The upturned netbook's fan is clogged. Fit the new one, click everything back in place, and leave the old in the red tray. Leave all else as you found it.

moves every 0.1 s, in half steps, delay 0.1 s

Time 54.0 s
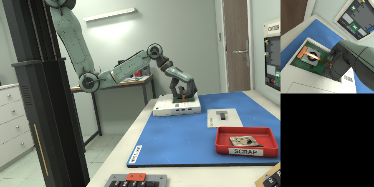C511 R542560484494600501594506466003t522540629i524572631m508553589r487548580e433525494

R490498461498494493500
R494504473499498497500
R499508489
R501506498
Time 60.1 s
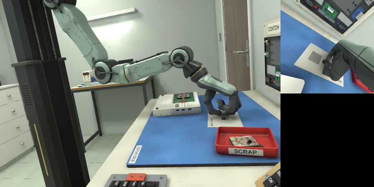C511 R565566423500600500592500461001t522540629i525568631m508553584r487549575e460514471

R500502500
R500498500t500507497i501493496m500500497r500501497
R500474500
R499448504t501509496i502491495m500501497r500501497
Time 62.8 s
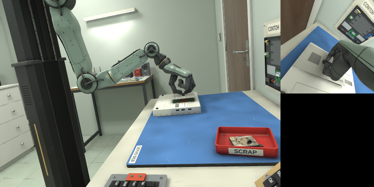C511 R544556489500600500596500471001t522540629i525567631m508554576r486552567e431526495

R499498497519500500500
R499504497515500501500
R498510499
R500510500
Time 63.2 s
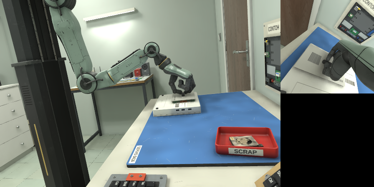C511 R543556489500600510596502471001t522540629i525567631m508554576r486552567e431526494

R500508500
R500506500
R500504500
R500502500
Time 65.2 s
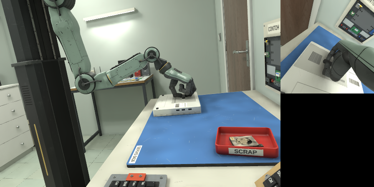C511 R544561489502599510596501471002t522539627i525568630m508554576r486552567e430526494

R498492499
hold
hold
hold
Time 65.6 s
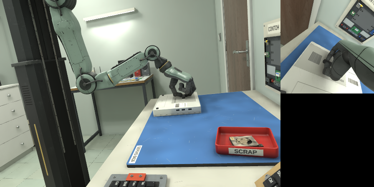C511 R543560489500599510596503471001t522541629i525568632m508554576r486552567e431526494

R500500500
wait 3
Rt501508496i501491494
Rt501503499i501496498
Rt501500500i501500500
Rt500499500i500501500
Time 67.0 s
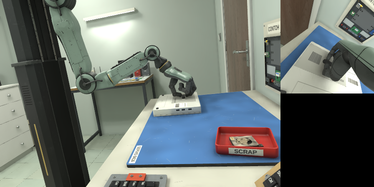C511 R543560489500600510596503471008t522536629i524573632m508554576r487552568e430526494

Rt501497499m500500507r500498508
Rt500501499m500500506r500499505
R500498500m500499505r500500504
R500480500t500502500m500500503
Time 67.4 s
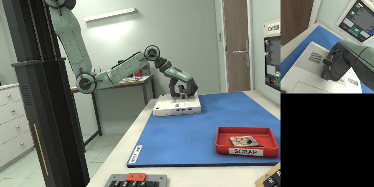C511 R543560489500600510596503471017t522530629i523581631m508553587r487548578e430526494

R498456499t500501500
R496432499m500500501
R493416502
R477420505
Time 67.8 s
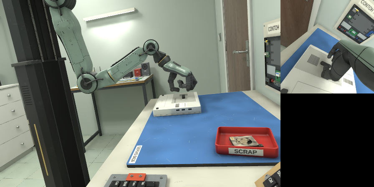C511 R543548489501600510596502471016t522532629i523581631m508553589r487549580e434525494

R462434507
R462458507
R470480507499500502500
R480496504
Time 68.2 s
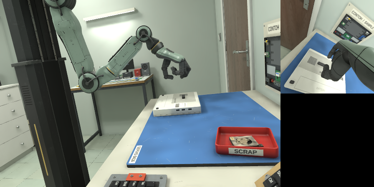C511 R536536490501600510596502471016t522532629i523581631m508552589r487549580e433525494

R491500503
R496500501
hold
R500500500
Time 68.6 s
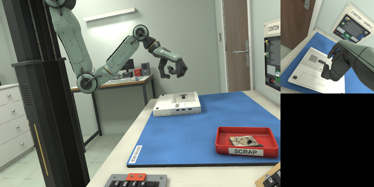C511 R534536491500600509596502471016t522532629i523581631m508552589r487549580e432526494

hold
hold
hold
hold
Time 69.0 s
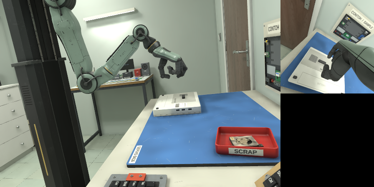C511 R534536491500600510596503471016t522532629i523581631m508552589r487549580e432526494

hold
hold
hold
hold
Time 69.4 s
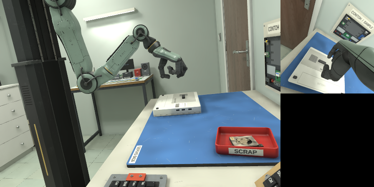C511 R534536491500600510596503471016t522532629i523581631m508552589r487549580e432526494

done
